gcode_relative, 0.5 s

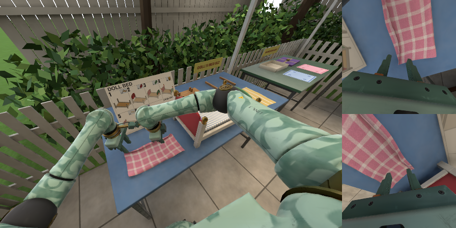R 497 -122 876, 12 -29 -95, 92 -32 21, 41. L 513 58 871, -2 -20 -98, -92 38 -6, 41. Base. Head -22 43. Camera 143 -31 1380, 68 -27 -68, -37 -93 0

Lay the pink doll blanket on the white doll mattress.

T1 G91 G1 X-50.0 Y38.9 Z4.0 A18.9 B-8.5 C-28.8 S48.5
T2 G91 G1 X-16.6 Y-2.3 Z-2.1 A5.9 B-2.3 C-32.5 S50.4
